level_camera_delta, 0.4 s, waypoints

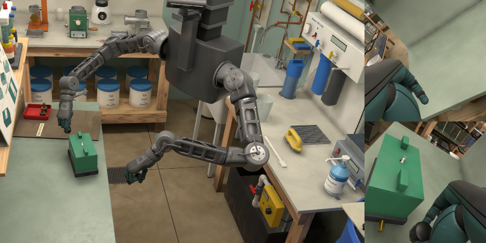R -421 1226 1726, 0 100 1, -4 1 -100, 15, tips 15 25 124, 15 66 125, 7 44 64, -10 42 57. L -54 1153 1305, -1 100 0, 93 1 36, 16, tips 15 -25 124, 16 -68 125, 6 -43 74, -10 -40 66. Base. Camera 1342, 6 54 84, 99 -12 0

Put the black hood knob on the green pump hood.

R515448480500462499485t501516496i503483495m500500499r500500499 L500500500500500500501t500500500i500500500m500500500r500500500 B500500500
